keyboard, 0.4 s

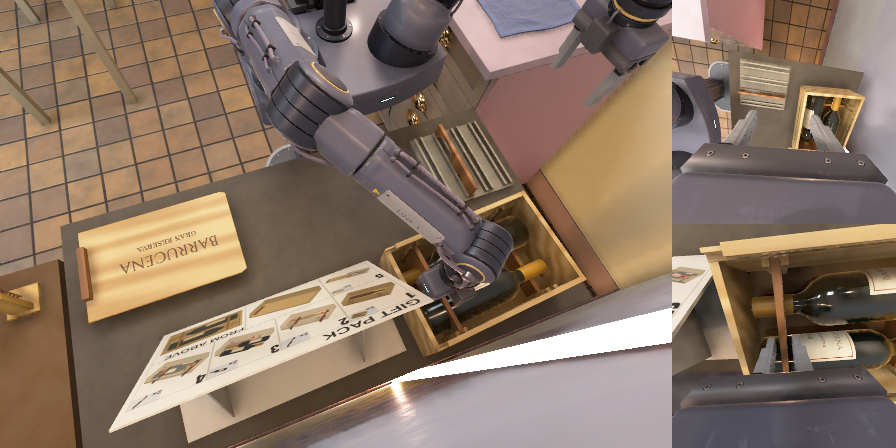R 226 735 185, 0 100 0, 91 0 41, 22. L 409 469 468, 0 100 0, 41 0 -91, 76. Base. Camera 1625, 4 92 40, 100 -4 0

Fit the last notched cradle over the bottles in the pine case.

R> r27 L> a4 f11 w2 e5 x40
